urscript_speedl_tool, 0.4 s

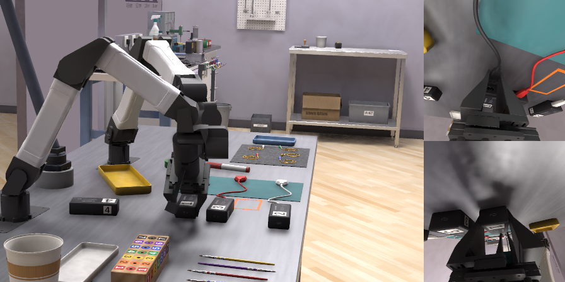R -43 470 1571, 4 83 56, -100 -1 7, 48. L -40 460 1724, -2 97 -26, 100 1 -5, 19. Camera 484, 1 19 98, 100 -3 0

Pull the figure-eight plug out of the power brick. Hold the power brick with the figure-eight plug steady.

speedl(in_tool([0.015, 0.001, -0.010, 0.01, 0.06, -0.01]), a=5) # right
rq_move(126) # right
speedl(in_tool([0.201, -0.062, -0.063, 0.20, 0.86, -0.13]), a=5) # left
rq_move(224) # left
